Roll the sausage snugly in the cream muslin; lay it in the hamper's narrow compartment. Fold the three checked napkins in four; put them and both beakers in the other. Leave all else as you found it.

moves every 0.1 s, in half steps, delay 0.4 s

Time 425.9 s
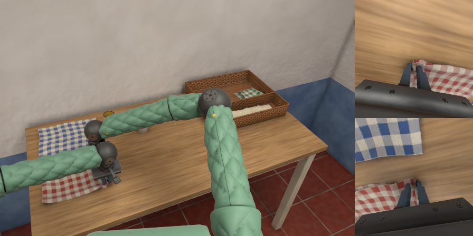C539 R423749469497600497590504543017e541645455 L434749449487598515410495456015e347671360

hold
R499502498503500497500 L501502497
R500504500504500494500 L501502497501500497500
hold
R499504498501500497496 L499502498501500497496
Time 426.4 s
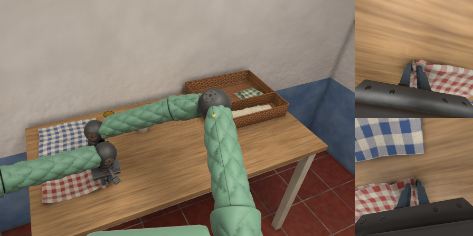C539 R423749469496600496590505543017e541646456 L434749449487598515410495456015e347671360

R499504498 L498504496
R497504497500500500495 L498504494499500498493
R496504495 L498504494
R496504495500500500497 L496504495500500500497
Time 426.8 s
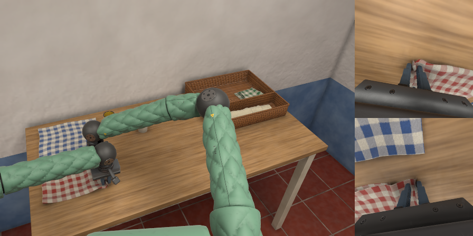C539 R423749469499600498590502543017e539645455 L434749449488598516410496456015e347671359

R496504495 L495504493
R496504495 L495504493
hold
L498504496
